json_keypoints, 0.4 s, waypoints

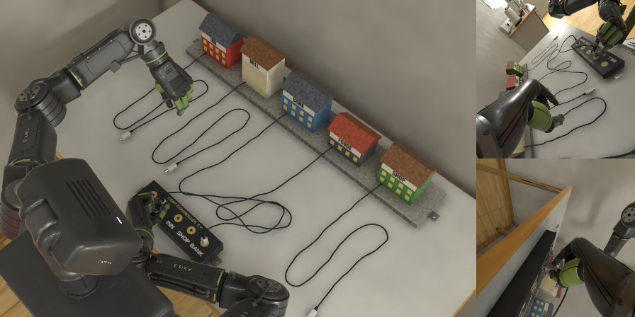R 315 210 57, 91 6 -42, -7 100 0, 0, tips 14 37 124, 16 58 125, 6 45 63, -10 43 56, -22 42 51. L 502 357 142, 3 0 -100, 0 100 0, 10, tips 15 -29 124, 15 -65 126, 6 -43 74, -10 -40 66, -22 -39 60. Base. Camera -65 -450 1337, 39 40 -83, 70 -71 -1
{"right": {"points": [206.3, 202.8, 107.6, 315.8, 200.3, 57.4, 314.4, 220.4, 57.4], "thumb": [13.9, 36.6, 123.8], "index": [15.8, 58.2, 125.2], "middle": [6.5, 45.3, 63.1], "ring": [-10.4, 43.2, 55.7], "little": [-22.0, 41.9, 51.0]}, "left": {"points": [498.4, 357.6, 261.9, 502.2, 372.6, 141.9, 502.2, 342.2, 141.9], "thumb": [14.9, -28.6, 124.2], "index": [15.1, -64.7, 125.6], "middle": [6.0, -43.4, 74.2], "ring": [-9.8, -39.9, 66.3], "little": [-21.6, -39.1, 59.6]}, "base": [0.0, 0.0, 0.000]}

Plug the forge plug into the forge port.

{"right": {"points": [209.2, 199.3, 96.6, 318.3, 195.6, 45.8, 317.1, 215.6, 45.7], "thumb": [19.3, 60.4, 113.8], "index": [20.7, 33.3, 113.8], "middle": [6.4, 44.8, 63.2], "ring": [-10.2, 42.7, 55.8], "little": [-21.4, 41.2, 51.2]}, "left": {"points": [498.7, 357.5, 261.7, 502.4, 372.7, 141.8, 502.4, 342.2, 141.8], "thumb": [14.8, -28.5, 124.2], "index": [14.8, -65.4, 125.7], "middle": [5.9, -43.3, 74.2], "ring": [-9.8, -39.9, 66.4], "little": [-21.4, -39.1, 59.7]}, "base": [0.0, -0.1, 0.000]}
